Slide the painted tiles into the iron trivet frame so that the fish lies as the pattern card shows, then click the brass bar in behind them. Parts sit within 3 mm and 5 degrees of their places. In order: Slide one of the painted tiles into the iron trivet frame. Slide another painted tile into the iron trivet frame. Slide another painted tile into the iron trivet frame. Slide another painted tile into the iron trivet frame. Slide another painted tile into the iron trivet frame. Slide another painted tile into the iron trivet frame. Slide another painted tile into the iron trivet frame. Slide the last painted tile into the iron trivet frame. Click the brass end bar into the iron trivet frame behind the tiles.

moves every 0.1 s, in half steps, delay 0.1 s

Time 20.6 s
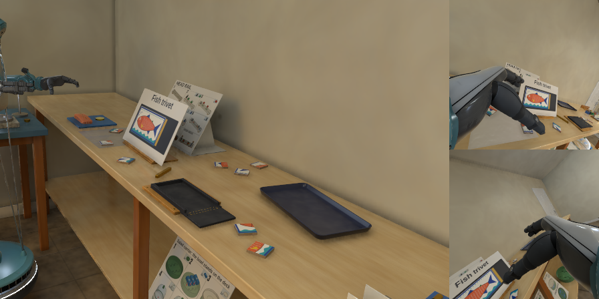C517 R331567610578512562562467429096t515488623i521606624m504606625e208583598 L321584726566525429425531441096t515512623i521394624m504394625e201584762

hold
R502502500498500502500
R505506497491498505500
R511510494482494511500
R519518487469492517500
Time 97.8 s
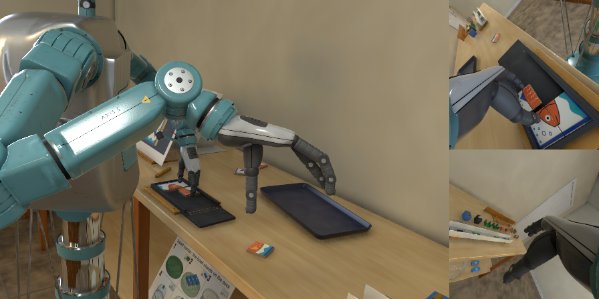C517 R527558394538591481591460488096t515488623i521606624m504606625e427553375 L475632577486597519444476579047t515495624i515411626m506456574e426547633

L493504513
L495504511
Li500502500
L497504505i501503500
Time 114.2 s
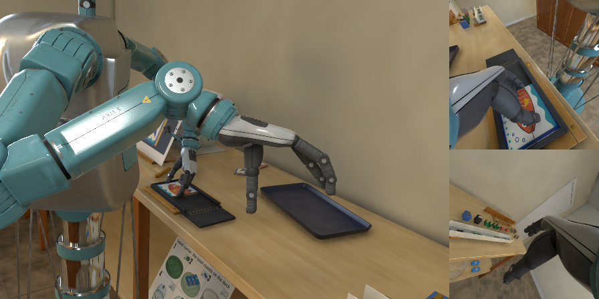C517 R527558393538591481591460488096t515488623i521606624m504606625e427553375 L466632573453588494448477582047t515495624i515410626m507456574e437540633

Le478524499
Li500506500e476524499
Le476526497
Le476526497
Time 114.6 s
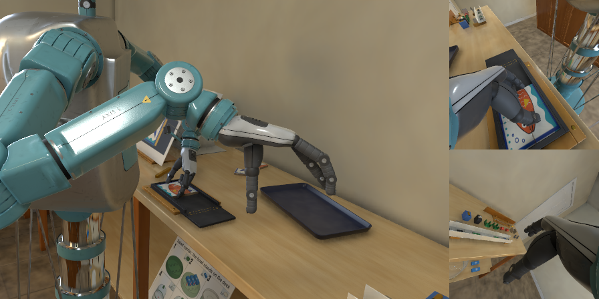C517 R527558393538591481591460489096t515488623i521606624m504606625e427553375 L466632573452588494448477582046t515495624i515411625m507456574e433544633

Le477526495
Li501506501e477526495
Li501507501e475528492
Le474532490
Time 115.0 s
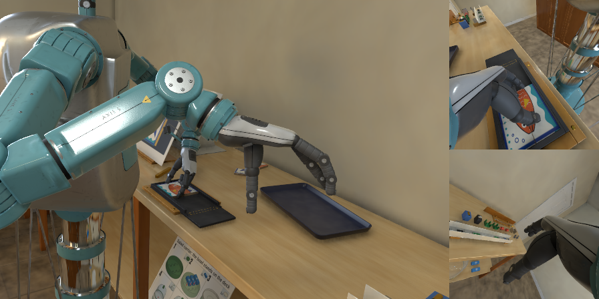C517 R527558393538591481591460488096t515488623i521606624m504606625e427553375 L466632573452588494448477582046t515495624i515411625m507456574e428549632

Le474532488
L495502503e474534486
Le473538484
Li501508500e472542479
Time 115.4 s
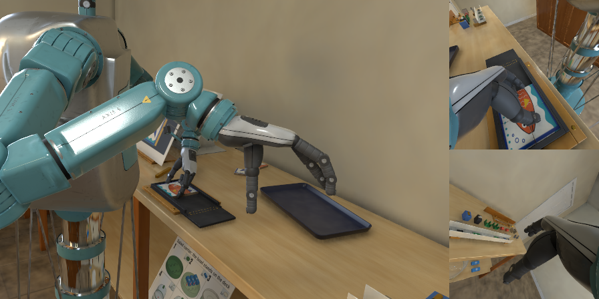C517 R527558393538591481591460488096t515488623i521606624m504606625e426553375 L466632573452588494448477582046t515495624i515411625m507456574e422556630

Le471544475
Le470546471
Li500508500e469550464
Le470552459
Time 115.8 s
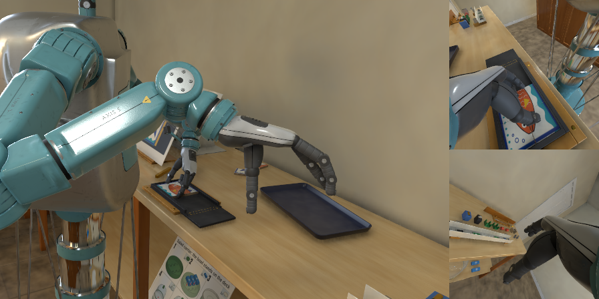C517 R527558393538591481591460488096t515488623i521606624m504606625e427553375 L466632573452588494448477582046t515495624i515411625m507456574e416565625

L495502503504502501500e472554451
Le478548452
hold
hold
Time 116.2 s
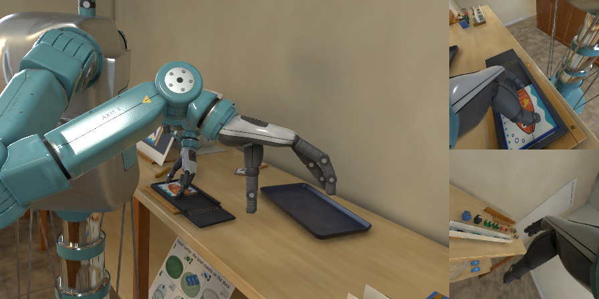C517 R527558393538591481591460488096t515488623i521606624m504606625e427553375 L466632573453588495448477582046t515495624i515411625m507456574e410575615

Li501509501
hold
hold
L498480502502500500500
L498456502505498495500e490490510
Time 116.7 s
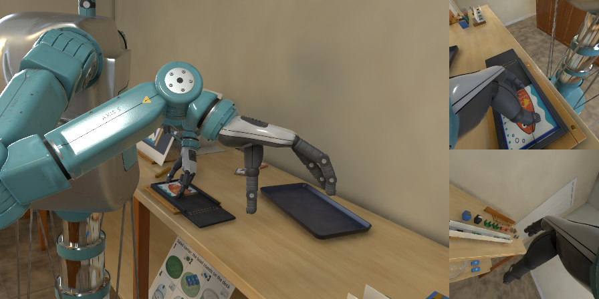C517 R527558393538591481591460488096t515488623i521606624m504606625e427553375 L466632573453588495448477582046t515495624i515411625m507456574e410576615

L488448518511496480500
L478456536516492465500i500497500
L468468550520490457500i500493500
L464478562523488454500i500493499e373440498
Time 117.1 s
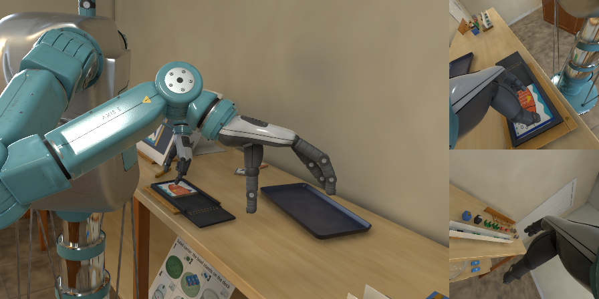C517 R527558394538591481591460489096t515488623i521606624m504606625e427553375 L463623578469595501440480578043t515494624i515418626m507456574e401570619

L458484577525484454500e358450464
L452488588526480459500e357458433
L451490591524478464500e374482402
L454492588521480470500e401508382
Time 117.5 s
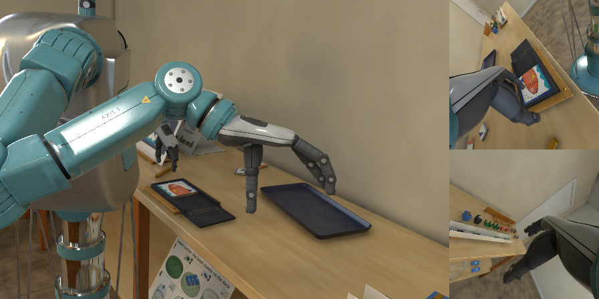C517 R527558394538591481591460489096t515488623i521606624m504606625e427553375 L456620593496599514428488568045t515494625i516412625m507456574e373559613

L460496577518484475500e435522387
L468498562513488480500e462524405
L475498548507492485500e481524428
L482498533507494489500e493522447
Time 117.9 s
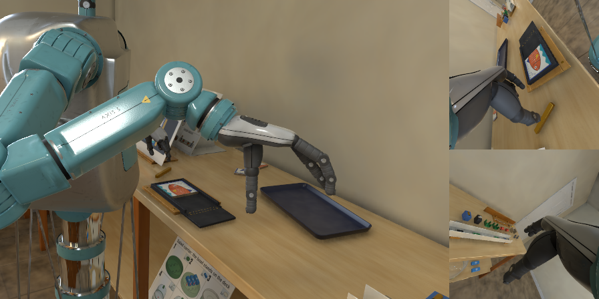C517 R527558394538591481591460489096t515488623i521606624m504606625e427553375 L448618611514595527418496557045t515494625i515412625m507456574e357561591

L490500516e498514471
hold
L500500500500500500500
hold
hold
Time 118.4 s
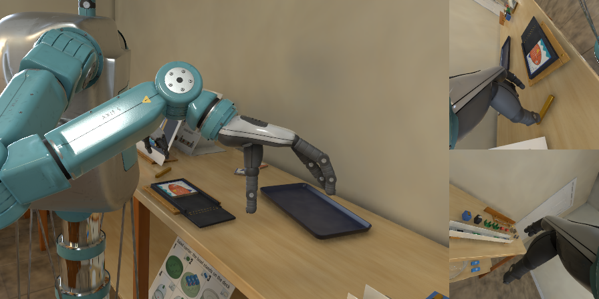C517 R527558394538591481591460488096t515488623i521606624m504606625e427553375 L446617614517594530417497556045t515494624i515412625m507456574e357564584

B500500499
B499501492
B498503480
B497505466
L500502502 B497507453
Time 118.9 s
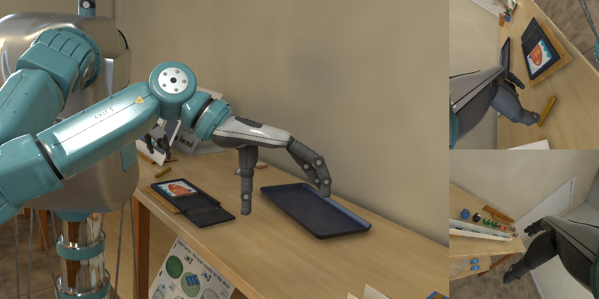C517 R523558391537591480590460486096t515488623i521606624m504606625e423553375 L449617613518594529419497558045t515494624i515412625m507456574e358564586

B496509442
B495510434
B495510430
B495510429
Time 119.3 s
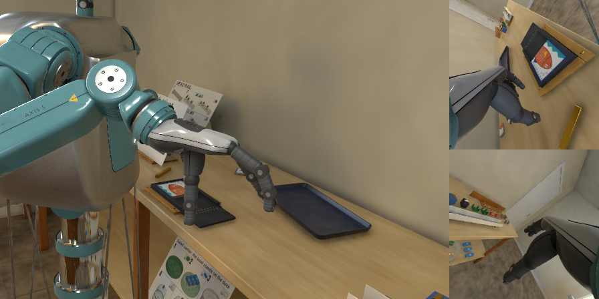C517 R501558377533591474587460471096t515488623i521606624m504606625e398553379 L465618609523594526430497571045t515494625i515412625m507456574e372564597

B495510431
B495509435
B496508443
B497507454
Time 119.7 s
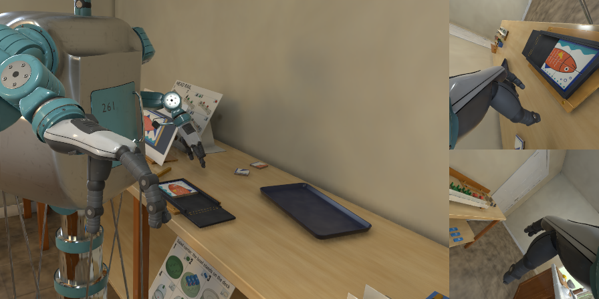C517 R469558366527591468578460453096t515488623i521606624m504606625e370553389 L484618600527594520446497584045t515494624i515412625m507456574e390564608

B498505466
B498503479
hold
hold
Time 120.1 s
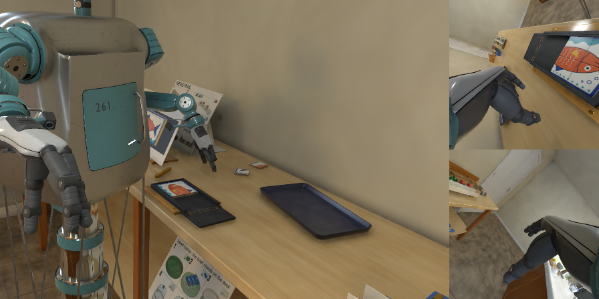C517 R452558362524591465573460444096t515488623i521606624m504606625e356553396 L493618593530594517456497590045t515494624i515412625m507456574e401564612

hold
hold
hold
hold
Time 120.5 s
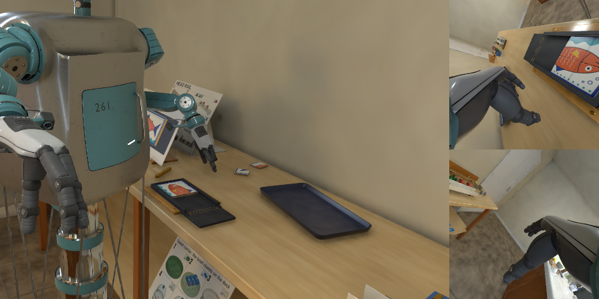C517 R452558362523591465573460444096t515488623i521606624m504606625e356553396 L493618593530594517456497590045t515494625i515412625m507456574e401564612

L517500520500498500500e514522491
L537502538500496500500e530532495
L554502556501492497500e545524511
L564502570501490497500e554512525
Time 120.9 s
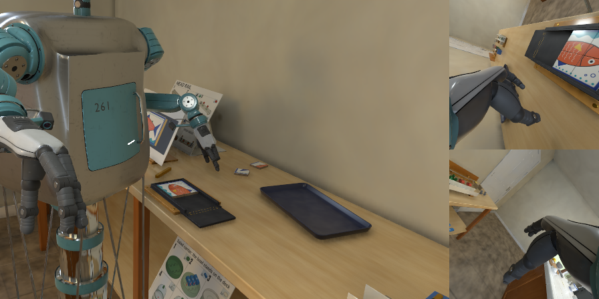C517 R452558362523591465573460444096t515488623i521606624m504606625e356553396 L497618597530594517455498589045t515494624i515412625m507456574e404568611

L571502578503488495500e561510527
L576502581502486493500e565510526
L577504583502486493500e566508523
L577502585502486493500e569506520
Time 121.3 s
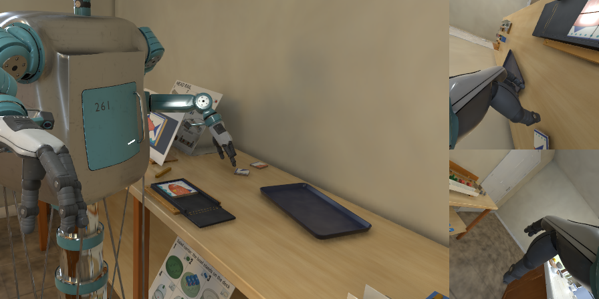C517 R452558362523591465573460444096t515488623i521606624m504606625e356553396 L511619613531593521448498585045t515494624i515412625m507456574e417570617

L575502585502484493500
L573504586503484495500
L572504586503484495500
L570504589503484497500
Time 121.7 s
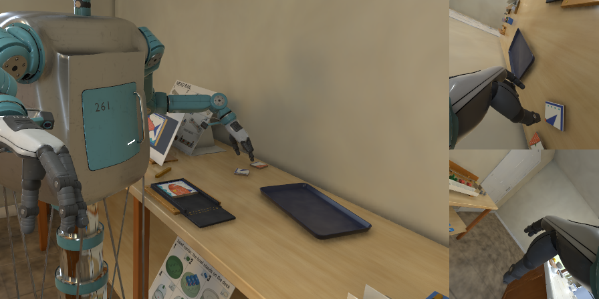C517 R452558362523591465573460444096t515488623i521606624m504606625e356553396 L528619632532591525439500579045t515494625i515412625m507456574e432571621

L560506590504486499500
L547508588503486501500
L529514577503490501500
L512518565503492501500
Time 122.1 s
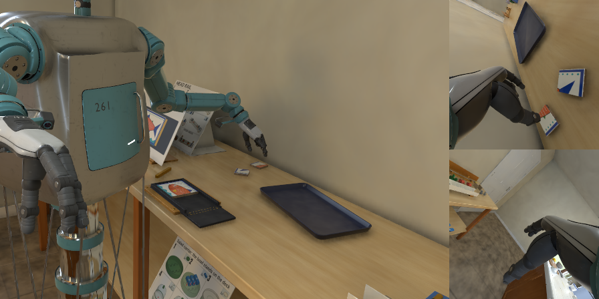C517 R452558362523591465573460444096t515488623i521606624m504606625e356553396 L539620649531591528432500573045t515494625i515412625m507456574e449567624

L503524543503494501500
L500524521502496499500
L500518506
L501508502
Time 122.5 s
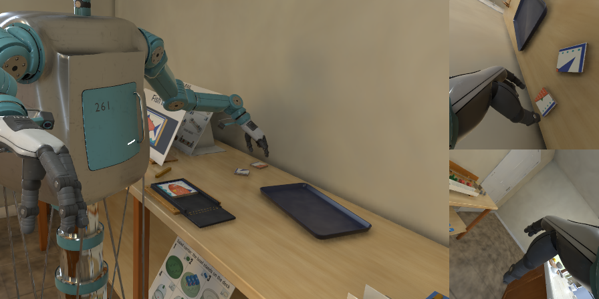C517 R452558362523591465573460444096t515488623i521606624m504606625e356553396 L542625661529591530428500569045t515494624i515412625m507456574e458565624

hold
hold
L500500500
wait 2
L501518502
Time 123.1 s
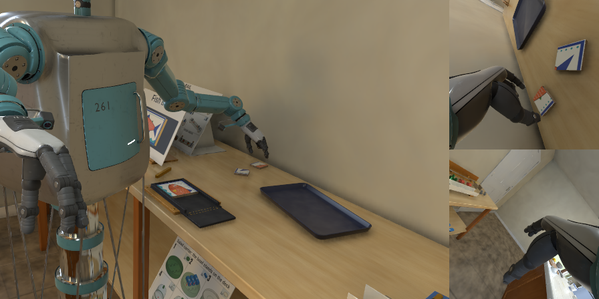C517 R452558362523591465573460444096t515488623i521606624m504606625e356553396 L542626661529591531428500569045t515494624i515412625m507456574e458566624

L504536505
L504544505
L504542505
L501536502
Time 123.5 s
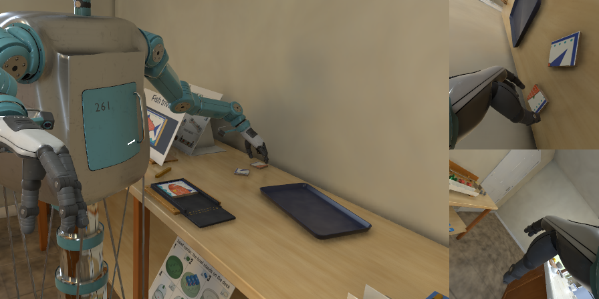C517 R452558362523591465573460444096t515488623i521606624m504606625e356553396 L543633662529591531428500569045t515494625i515412625m507456574e463566622

L500526500
L500516500
hold
hold
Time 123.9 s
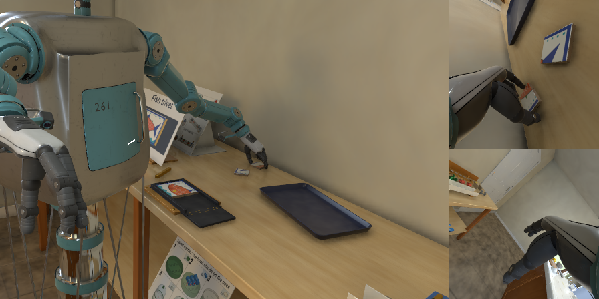C517 R452558362523591465573460444096t515488623i521606624m504606625e356553396 L543637662529591531428500569046t515495624i515412625m507456574e468565620

hold
Lt500495500i500507500
Lt500489500i500513500
Lt500488500i500513500
Lt500489500i500506500
Lt501501500i500501500
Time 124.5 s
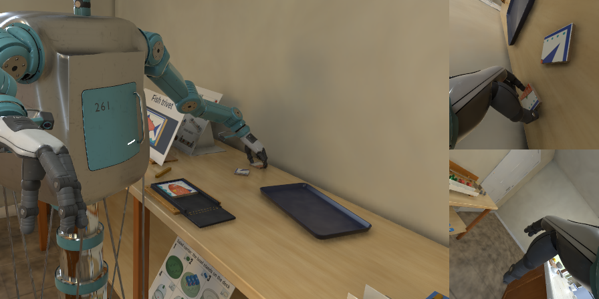C517 R452558362523591465573460444096t515488623i521606624m504606625e356553396 L543637662529591531428500569034t514488625i515421625m507456574e469565620

Lt501496500i501507500m500500499
Lt502491499i502512499m500500497
Lt502488499i502514499
L498498501t501486498i501515498m500500497
L498490501i501515498m500500497
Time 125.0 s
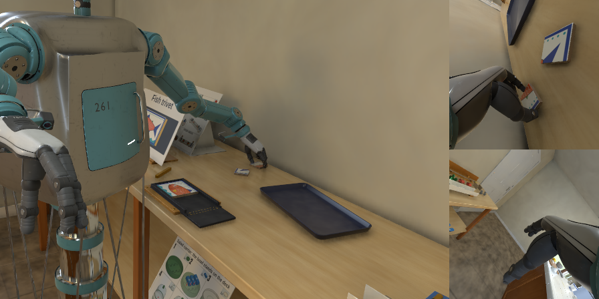C517 R452558362523591465573460444096t515488623i521606624m504606625e356553396 L543637662529591531428500569033t515487625i515422625m507456571e469565620

L498476501m500500497
L499464498m500500497
L499456498
L500454500m500500497
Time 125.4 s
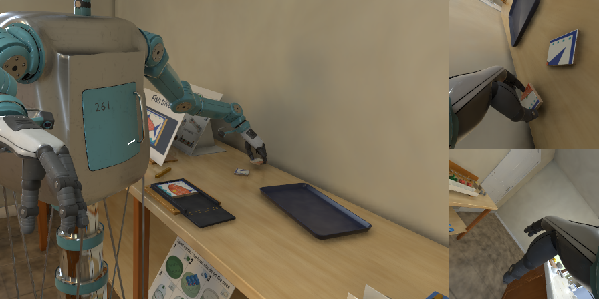C517 R452558362523591465573460444096t515488623i521606624m504606625e356553396 L542633662529591531428499569033t515487624i515422625m507456568e464566621

L502466499
L502484499500500500500m500500497
hold
hold
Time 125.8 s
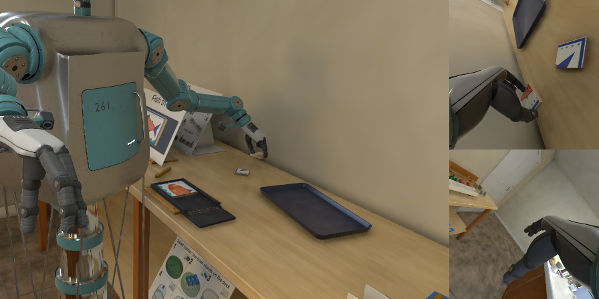C517 R452558362523591465573460444096t515488623i521606624m504606625e356553396 L543626662529591531428499569033t515487624i515422625m507456564e460565623

L502486480501508502500m500499499
L506472454499514504500
L511476423499522504500
L514486399499530504500
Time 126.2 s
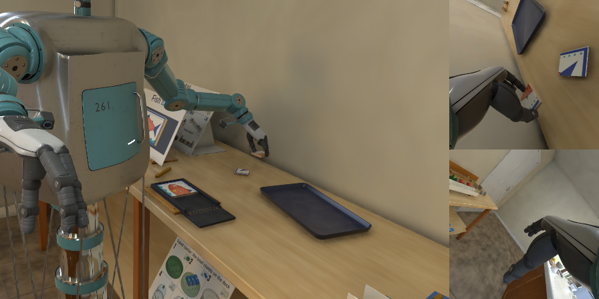C517 R452558362523591465573460444096t515488623i521606624m504606625e356553396 L544623655529591529433498574033t515487624i515422625m507455563e458565624

L514494386501538502500
L512498379503544501500e496508495
L503500377506546500500
L492500377509548501500
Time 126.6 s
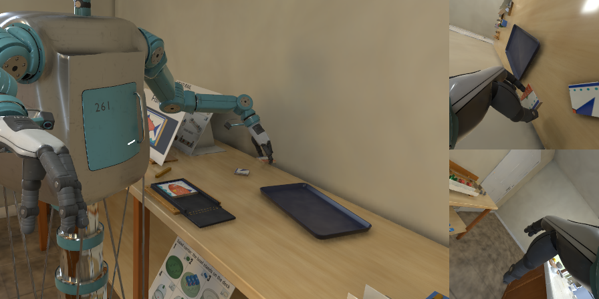C517 R452558362523591465573460444096t515488623i521606624m504606625e356553396 L547621631535591522456495590033t515487624i515422625m507455563e455567623

L480500376509550503500
L470500379508552506500
L459500383509552508500
L452500387509552508500
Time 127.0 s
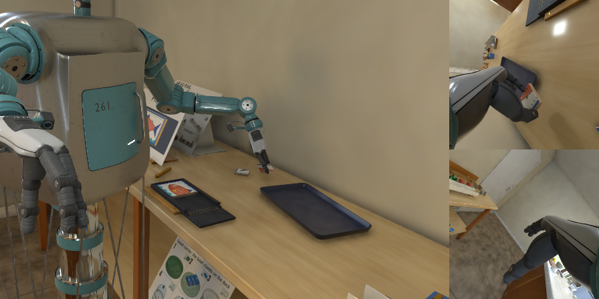C517 R452558362523591465573460444096t515488623i521606624m504606625e356553396 L542621605539591516491487599033t515487624i515422625m507455563e454568623

L442500390509554508500
L436500392507554508500
L434500397502554508500
L434500399495554510500t499486499i502514498
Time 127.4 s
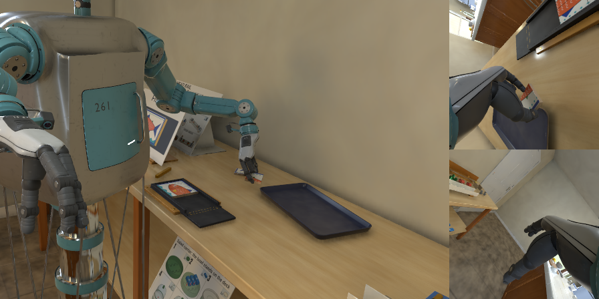C517 R452558362523591465573460444096t515488623i521606624m504606625e356553396 L529621581538592507529481594033t515487624i515422625m507455563e455567623

L434500399488552510500
L435500401482552508500
L436502403479548507500
L439506408478542505500
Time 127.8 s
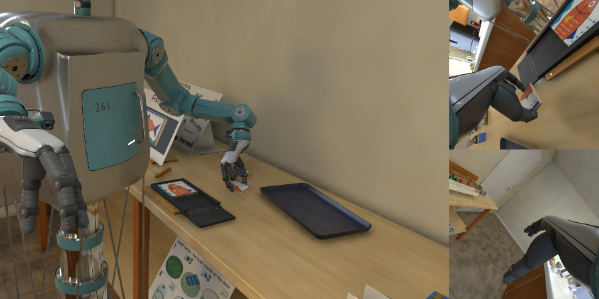C517 R452558362523591465573460444096t515488623i521606624m504606625e356553396 L517622562532594488560489580033t513487625i516422626m507455563e459569621

L447508420482534502500
L455510432487526498500
L468516453492518496500t502486498
L481518473495512497500
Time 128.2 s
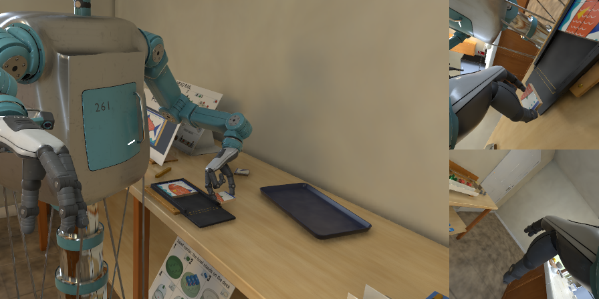C517 R452558362523591465573460444096t515488623i521606624m504606625e356553396 L504624542526591468579499561033t513487625i516422626m507455563e460574615

L492514488
hold
L500502500
hold
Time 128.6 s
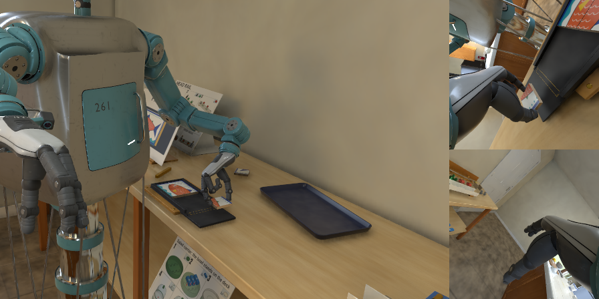C517 R452558362523591465573460444096t515488623i521606624m504606625e356553396 L503626540525591466581499558033t514487624i516422626m507455563e460576613

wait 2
L499518503
L497536505
L495542506
L496536508
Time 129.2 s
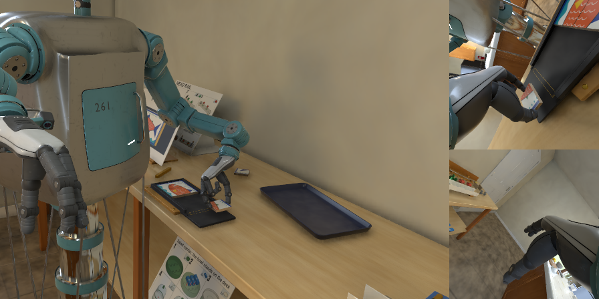C517 R452558362523591465573460444096t515488623i521606624m504606625e356553396 L503630540525591466581499558033t514487624i516422626m507455563e459577613

L492522513
L490508516
L493502511
hold
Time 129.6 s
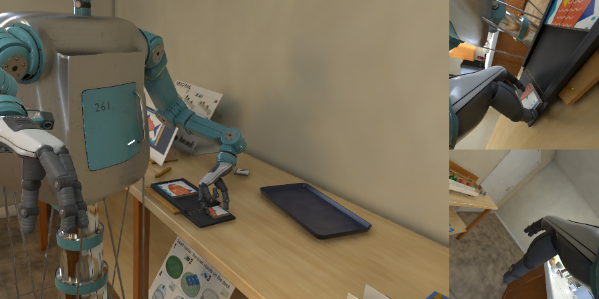C517 R452558362523591465573460444096t515488623i521606624m504606625e356553396 L501635542525591466581500558033t514487624i515422626m507455563e457577613

hold
hold
Lt501493499i500507499
Lt500499500i500501500
Lt500501500i500499500
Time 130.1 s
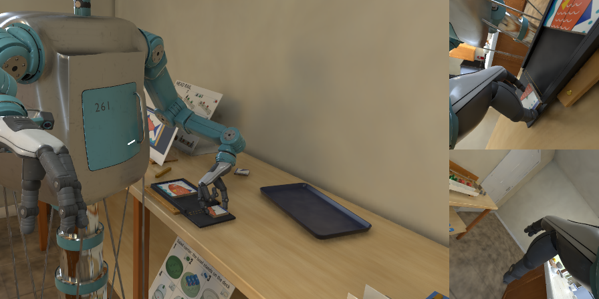C517 R452558362523591465573460444096t515488623i521606624m504606625e356553396 L501635543525591466581500558034t514487624i515422625m507455563e457577613

L500500500t500501500i501498500
Lt500502500i501498500
Lt500502500i500497500
Lt500507500i500490500m500501504
Lt500505500i500489500m500500506
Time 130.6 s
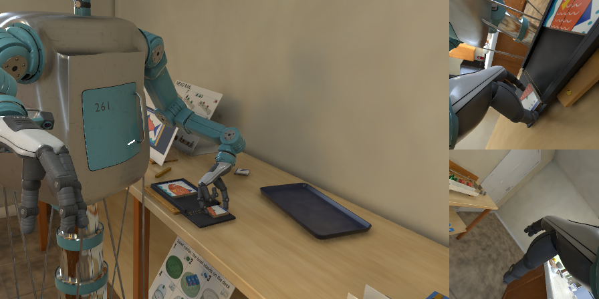C517 R452558362523591465573460444096t515488623i521606624m504606625e356553396 L501635543525591466581500558039t514491624i515419625m507455563e457577613

Lt501503500i501491500m500500506
Li500497500m500500506
L501500497i500501500m500501505
L503500495i500502500m500501504
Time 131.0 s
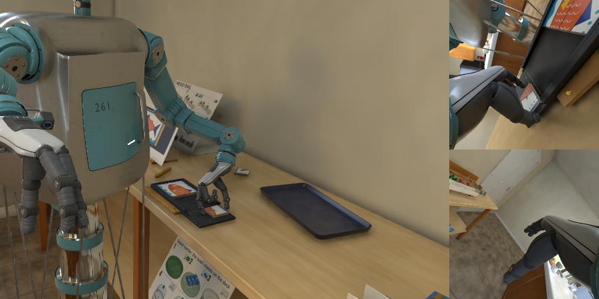C517 R452558362523591465573460444096t515488623i521606624m504606625e356553396 L501635543525591466581499558048t515495624i515409625m507456571e457577613

L507498487501498497500i500503500e501510489
L511496475505498494500
L517496467509498489500
L521494466512496484500
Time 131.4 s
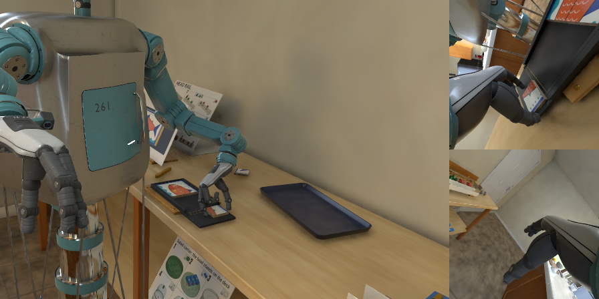C517 R452558362523591465573460444096t515488623i521606624m504606625e356553396 L502634540527591467581497559046t515495624i515412625m507457574e457579611

L524492478513494481500
L529494497511496482500
L529496512508498487500
L526498521506498492500
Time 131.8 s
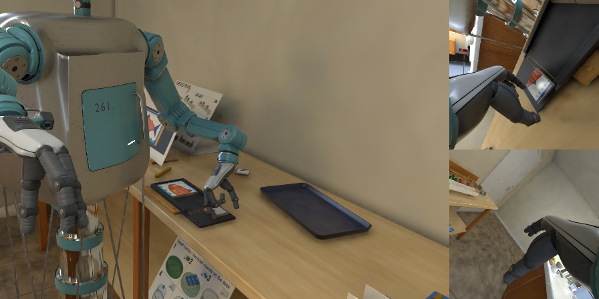C517 R452558362523591465573460444096t515488623i521606624m504606625e356553396 L509633537540589477578481560046t515495624i515412625m507457574e460580609

L514498523505498494500
L499500523
L492500521
L490500522
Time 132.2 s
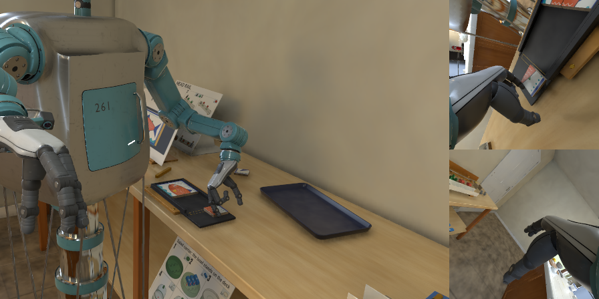C517 R452558362523591465573460444096t515488623i521606624m504606625e356553396 L511632541543588480576477560046t515495624i515412625m507457574e460578611

L488500523
L486502528
L481500533
L475500539e467480527
